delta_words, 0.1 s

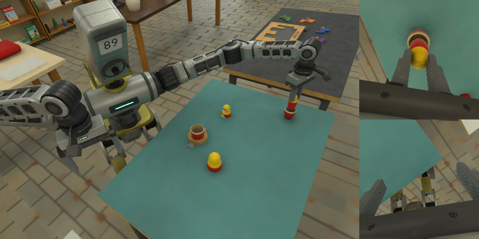R -274 474 368, 0 100 0, -88 0 -47, 110. L 415 615 729, 0 100 0, -85 0 -53, 24. Base. Camera 730, -7 69 72, 99 10 0

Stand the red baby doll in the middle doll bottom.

R right 0 L down 16 cw 9 close 24 B500500500
